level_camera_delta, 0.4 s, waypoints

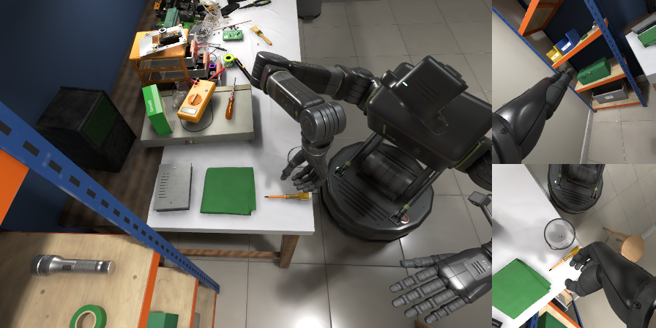R 74 661 344, -63 75 -21, 74 66 13, 28, tips 14 25 124, 21 68 126, 4 68 126, -12 68 122, -28 71 110. L 317 650 80, -39 91 -16, 84 42 34, 30, tips 56 -104 75, 27 -144 97, 5 -154 101, -18 -145 98, -39 -121 88. Camera 1530, -6 86 51, 100 7 0

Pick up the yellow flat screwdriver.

R510500480517448502501t500500500i500500500m500500499r500500500l500500500 L500500500500501500500t500500499i500500500m500499499r500500500l500498497
